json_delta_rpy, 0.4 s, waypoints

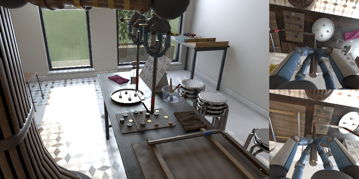R 633 0 443, 1 -1 -100, 60 80 0, 14, tips 0 -18 177, 16 -1 176, 0 16 176, -17 -1 177. L 633 330 443, 0 0 -100, -80 60 0, 14, tips 0 13 179, 15 1 178, 0 -20 179, -18 0 179. Base. Camera 264 -935 685, 24 88 -40, 96 -26 1

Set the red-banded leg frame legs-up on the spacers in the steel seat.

{"right": {"position": {"x": -0.3, "y": -0.2, "z": 1.0}, "grip": 0.00, "thumb": {"thumb_x": -1.0, "thumb_y": 11.0, "thumb_z": -6.1}, "index": {"index_x": -17.7, "index_y": 0.1, "index_z": -10.9}, "middle": {"middle_x": 0.9, "middle_y": -14.0, "middle_z": -8.0}, "ring": {"ring_x": 16.0, "ring_y": 0.2, "ring_z": -9.0}}, "left": {"position": {"x": -0.2, "y": -0.9, "z": 1.0}, "rotation": {"roll": 0.0, "pitch": 0.0, "yaw": 0.1}, "grip": 0.00, "thumb": {"thumb_x": -2.0, "thumb_y": -14.0, "thumb_z": -8.0}, "index": {"index_x": -17.0, "index_y": -7.0, "index_z": -11.0}, "middle": {"middle_x": -1.0, "middle_y": 25.0, "middle_z": -16.0}, "ring": {"ring_x": 24.8, "ring_y": 1.0, "ring_z": -14.8}}, "base": {"forward": -16.5, "left": 105.8, "turn_left": 0.1}}
